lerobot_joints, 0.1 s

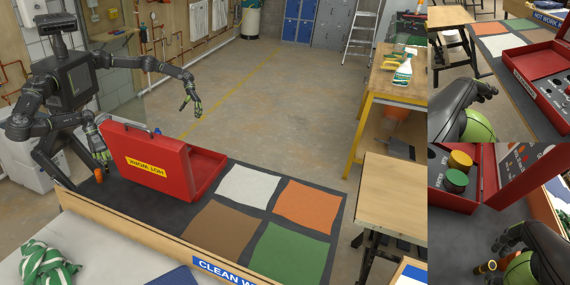R joints 79 65 -105 136 34 -90 114, 380 -280 83, 0 1 -100, 81 -59 0, 31, tips 15 24 124, 24 70 126, 6 70 125, -10 40 66, -21 39 60. L joints 76 39 -81 54 122 -50 -5, 641 188 149, -19 -58 -79, -96 29 2, 96, tips 15 12 123, 21 -106 124, 4 -106 125, -13 -107 122, -28 -104 102. Torso joints 430. Base. Camera 1242 -1271 996, -24 79 -56, 95 30 1
{"right_j1.pos": 79.4, "right_j2.pos": 65.1, "right_j3.pos": -105.3, "right_j4.pos": 135.8, "right_j5.pos": 34.0, "right_j6.pos": -90.0, "right_j7.pos": 114.2, "right_grip.pos": 33, "right_thumb_x.pos": 15.1, "right_thumb_y.pos": 23.6, "right_thumb_z.pos": 124.3, "right_index_x.pos": 24.0, "right_index_y.pos": 70.2, "right_index_z.pos": 125.6, "right_middle_x.pos": 6.2, "right_middle_y.pos": 69.9, "right_middle_z.pos": 125.3, "right_ring_x.pos": -9.8, "right_ring_y.pos": 40.2, "right_ring_z.pos": 65.9, "right_little_x.pos": -21.0, "right_little_y.pos": 39.0, "right_little_z.pos": 59.8, "left_j1.pos": 76.2, "left_j2.pos": 38.6, "left_j3.pos": -80.5, "left_j4.pos": 54.5, "left_j5.pos": 121.7, "left_j6.pos": -50.2, "left_j7.pos": -5.3, "left_grip.pos": 100, "left_thumb_x.pos": 15.0, "left_thumb_y.pos": 12.0, "left_thumb_z.pos": 123.1, "left_index_x.pos": 21.1, "left_index_y.pos": -105.7, "left_index_z.pos": 124.2, "left_middle_x.pos": 4.0, "left_middle_y.pos": -106.2, "left_middle_z.pos": 125.3, "left_ring_x.pos": -12.5, "left_ring_y.pos": -106.9, "left_ring_z.pos": 121.5, "left_little_x.pos": -28.1, "left_little_y.pos": -104.4, "left_little_z.pos": 102.2, "t1.pos": 430.2, "forward.pos": 0.0, "left.pos": 0.0, "turn_left.pos": 0.0}

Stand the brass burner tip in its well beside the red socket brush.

{"right_j1.pos": 78.1, "right_j2.pos": 64.9, "right_j3.pos": -105.9, "right_j4.pos": 135.2, "right_j5.pos": 32.4, "right_j6.pos": -89.3, "right_j7.pos": 114.9, "right_grip.pos": 33, "right_thumb_x.pos": 15.0, "right_thumb_y.pos": 23.7, "right_thumb_z.pos": 124.3, "right_index_x.pos": 24.0, "right_index_y.pos": 71.0, "right_index_z.pos": 125.6, "right_middle_x.pos": 6.2, "right_middle_y.pos": 70.3, "right_middle_z.pos": 125.3, "right_ring_x.pos": -9.8, "right_ring_y.pos": 40.2, "right_ring_z.pos": 65.9, "right_little_x.pos": -21.2, "right_little_y.pos": 39.0, "right_little_z.pos": 59.7, "left_j1.pos": 76.2, "left_j2.pos": 38.6, "left_j3.pos": -80.5, "left_j4.pos": 54.4, "left_j5.pos": 121.6, "left_j6.pos": -50.2, "left_j7.pos": -5.3, "left_grip.pos": 100, "left_thumb_x.pos": 15.0, "left_thumb_y.pos": 12.0, "left_thumb_z.pos": 123.1, "left_index_x.pos": 21.1, "left_index_y.pos": -105.6, "left_index_z.pos": 124.2, "left_middle_x.pos": 4.0, "left_middle_y.pos": -106.2, "left_middle_z.pos": 125.3, "left_ring_x.pos": -12.5, "left_ring_y.pos": -106.9, "left_ring_z.pos": 121.5, "left_little_x.pos": -28.1, "left_little_y.pos": -104.4, "left_little_z.pos": 102.2, "t1.pos": 430.2, "forward.pos": 0.1, "left.pos": 0.1, "turn_left.pos": 0.0}
